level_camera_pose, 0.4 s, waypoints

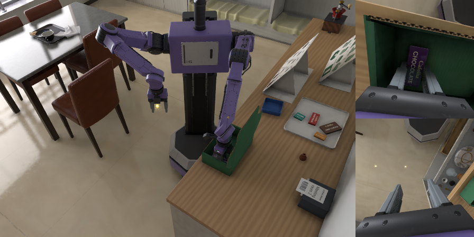R -150 987 1058, 1 100 0, 100 -1 -5, 59. L 159 1149 850, 0 100 0, 58 0 81, 37. Base. Camera 1174, -4 71 71, 100 6 0
R463747514501600500600499495059 L540787462500600500558500581037 B500500500

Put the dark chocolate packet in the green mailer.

L540790463500600500558500581027
